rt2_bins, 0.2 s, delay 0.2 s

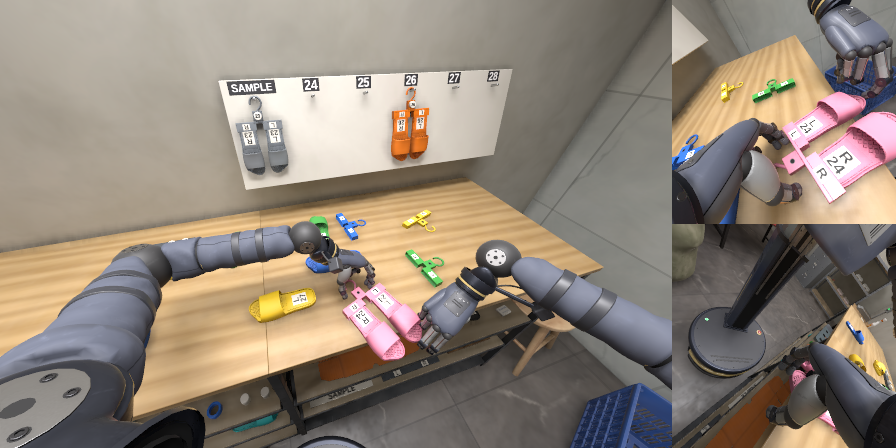R 423 -115 16, 5 9 -99, -84 54 0, 55, tips 15 11 125, 24 81 125, 6 82 126, -10 40 66, -22 39 59. L 484 89 17, -18 -21 -96, -75 66 0, 60, tips 15 -9 124, 24 -84 126, 7 -84 125, -10 -40 66, -21 -39 60. Base. Head 19 40. Camera 131 27 542, 73 25 -64, 32 -95 0

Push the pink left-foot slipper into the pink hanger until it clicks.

0 133 136 129 128 128 128 108 128 128 128 128 128 128 128 128 127 128 128 128 128 128 128 128 128 128 128 128 128 95 128 128 128 128 128 128 128 128 128 128 128 128 128 128 128 128 128 128 128 128
